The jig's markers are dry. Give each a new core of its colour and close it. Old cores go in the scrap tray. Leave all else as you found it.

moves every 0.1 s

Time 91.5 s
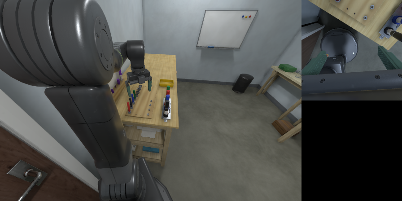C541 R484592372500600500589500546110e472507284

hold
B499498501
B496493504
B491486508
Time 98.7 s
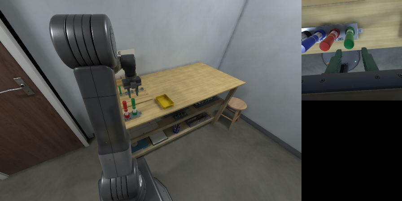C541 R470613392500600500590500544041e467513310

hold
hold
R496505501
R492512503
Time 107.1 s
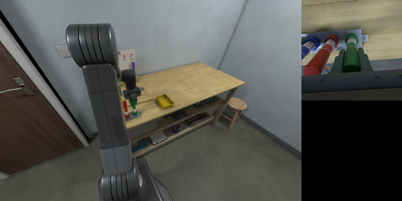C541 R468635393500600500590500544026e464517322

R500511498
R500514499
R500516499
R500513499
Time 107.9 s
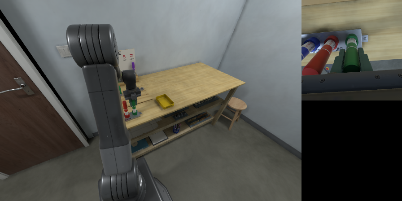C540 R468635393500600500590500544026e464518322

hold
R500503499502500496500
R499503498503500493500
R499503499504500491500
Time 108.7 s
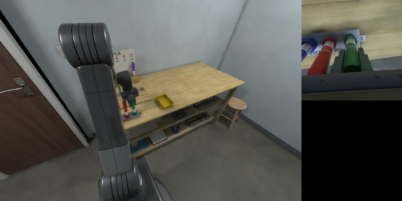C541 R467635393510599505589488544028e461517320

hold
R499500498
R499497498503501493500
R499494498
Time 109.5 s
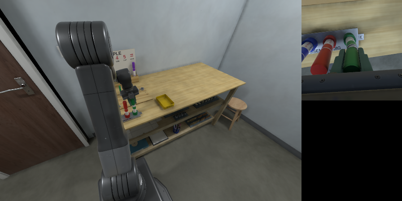C541 R468631393510599505589488543026e462516318

R501493500497500507500
R501494499496500508500
R501496500497500507500
R501499500498500504500
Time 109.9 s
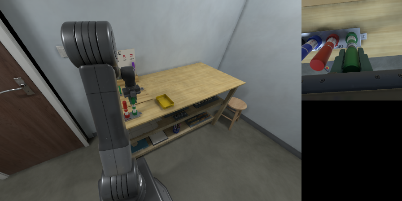C541 R468629393500600501590499544026e465516318

R500499499
hold
hold
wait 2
R497495502
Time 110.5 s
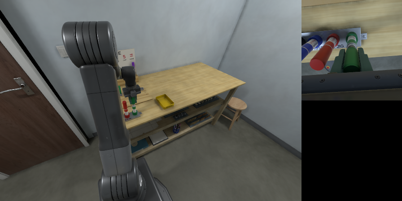C541 R468629393500600500590500544026e465516318

R494492506
R486500516
R478511526
R472521533
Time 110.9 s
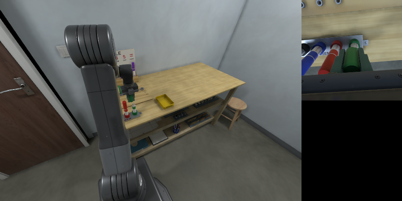C541 R462630400500600500590500544026e462519324

R470525536501500500500
R469527536
R470527536
R470528536501500501500
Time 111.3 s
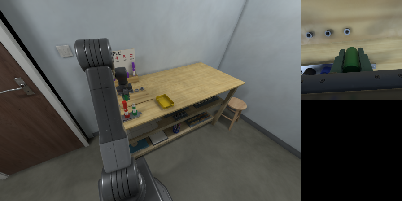C541 R451640414500600500590500544026e454530340

R471528534
R477528527
R483526520
R491521510
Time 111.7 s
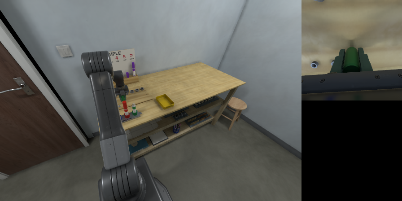C541 R439654428500600500590500544026e447543352

R497515502
R501507499
R501502499501500500500
hold
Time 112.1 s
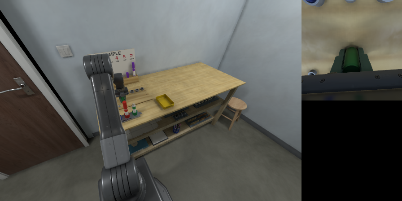C541 R438658429500600501590500544026e447545354

hold
R500499499500500500510
R500499499500500500507
hold
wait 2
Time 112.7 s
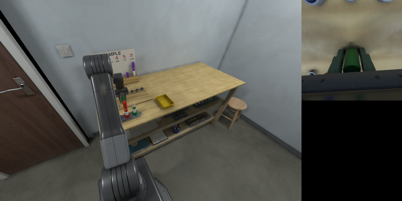C541 R438658429500600501590500544033e447545354

hold
R500498499
R500489500
R499478502
R495469509
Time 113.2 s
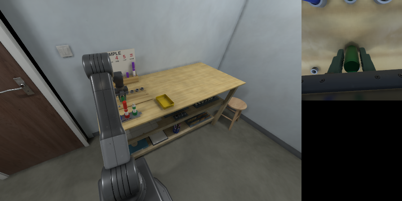C541 R438654430500600501590500544033e447543352

R492468516
R491476519499500500500
R494485515
R502488502
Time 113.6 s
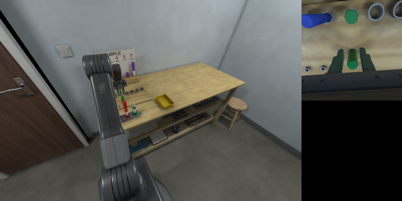C541 R435644436500600500590500543033e446545354

R513485486
R522482472
R527482463
R529482459
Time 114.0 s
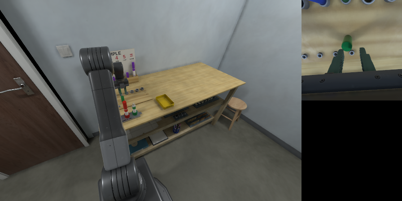C541 R442638429499600500590500543033e452535345

R530482459
R530482459499500499500
R530483458
R530484458
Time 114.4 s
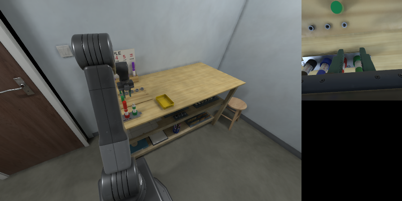C541 R456629410500600500590500544033e459523330

R529487459
R525497465
R519507472
R511515484
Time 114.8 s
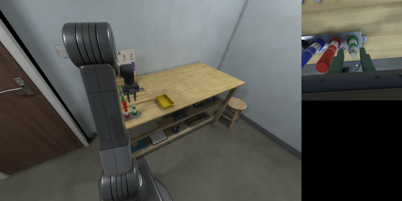C541 R467628395500600500590500544033e464516319

R504517493
R501512498
hold
hold
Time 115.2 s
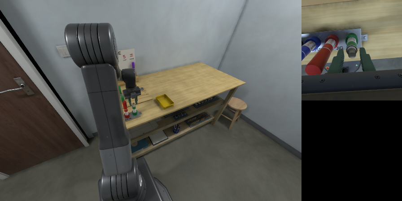C541 R468633393500600500590500544033e464517320

hold
R500499499500500500478
hold
hold
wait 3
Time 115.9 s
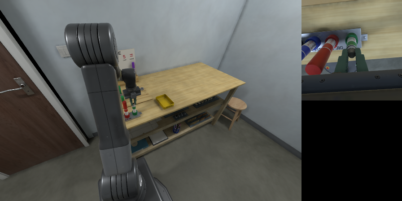C541 R468633393500600500590500544014e464517320

hold
hold
R499494499
R499484499
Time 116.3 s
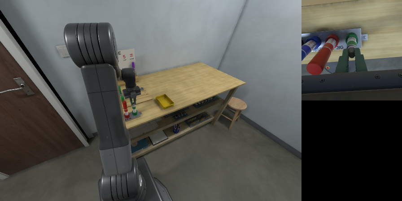C541 R468631393500600499590500544012e464517320

R500470499
R500457499
R500450499
R500447499
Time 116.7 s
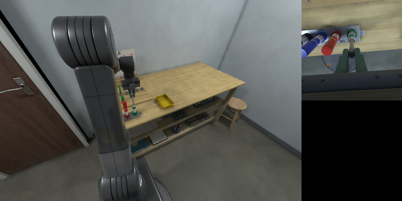C541 R468613393500600500590500544012e466513312

R502446499501500500500
R504446500502500501500
R508452502503500502500
R513462505506500503500
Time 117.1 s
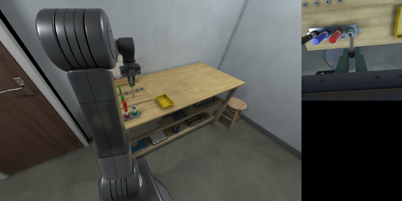C541 R470591394498600504590500544012e468511303

R519479508509500504500
R526499511512500506500
R530518513514500507500
R533529514516500507500
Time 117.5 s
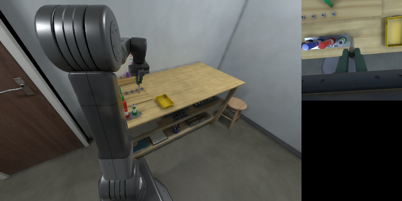C541 R482593399489597522590500544012e472510299

R534534515517500508500
R534535515517500508500
R534535514517501508500
R533535513517501507500
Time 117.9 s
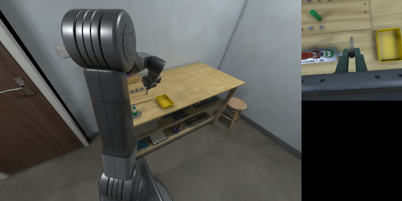C541 R496608406478586545590500543012e477511303

R533534513517500507500
R534533514517500508500
R534533514516500508500
R534533514516500508500
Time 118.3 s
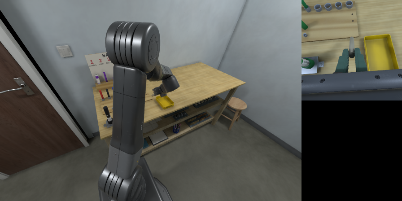C541 R511623412469570564590501543012e489516315

R533532513517500507500
R533531512517500507500
R528526510514500506500
R520519508510500505500
